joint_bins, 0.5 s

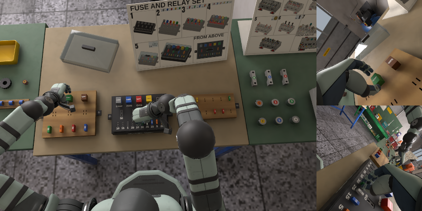R joints 146 -10 2 113 -48 -18 -61, 407 -7 922, 0 2 -100, -1 100 2, 0, tips 13 32 105, 21 44 106, 5 44 105, -8 36 47. L joints 139 52 35 110 44 7 -38, 532 303 917, 0 -1 -100, -100 -1 0, 35, tips 13 -16 104, 20 -63 105, 5 -63 105, -8 -34 55. Torso joints 660. Base. Camera 159 -68 1897, 31 -1 -95, -4 -100 -1

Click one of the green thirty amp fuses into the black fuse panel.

128 130 134 129 141 126 126 0 128 132 125 127 125 126 128 126 127 128 128 128 124 128 127 128 124 132 127 110 128 128 128 128 128 128 128 128 128 128 128 128 128 128 128 128
